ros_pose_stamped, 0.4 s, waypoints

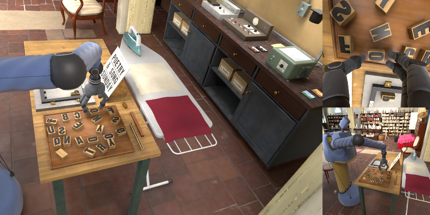R 749 -80 909, 0 0 -100, -99 -13 0, 56, tips 0 -40 176, 15 39 178, -15 39 178. Base. Camera 507 -1172 1917, 40 65 -64, 91 -37 18
pose: {position: {x: 0.7487, y: -0.0796, z: 0.9092}, orientation: {x: -0.750, y: 0.661, z: 0.003, w: 0.000}}
gripper: {position: 0.0564}
thumb: {thumb_x: 0.0000, thumb_y: -0.0401, thumb_z: 0.1762}
index: {index_x: 0.0152, index_y: 0.0391, index_z: 0.1777}
middle: {middle_x: -0.0152, middle_y: 0.0386, middle_z: 0.1780}
base: {forward: 0.0000, left: 0.0000, turn_left: 0.000}

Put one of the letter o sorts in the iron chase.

pose: {position: {x: 0.7492, y: -0.0788, z: 0.8938}, orientation: {x: -0.750, y: 0.661, z: 0.003, w: 0.001}}
gripper: {position: 0.0569}
thumb: {thumb_x: 0.0000, thumb_y: -0.0404, thumb_z: 0.1762}
index: {index_x: 0.0152, index_y: 0.0395, index_z: 0.1778}
middle: {middle_x: -0.0152, middle_y: 0.0390, middle_z: 0.1780}
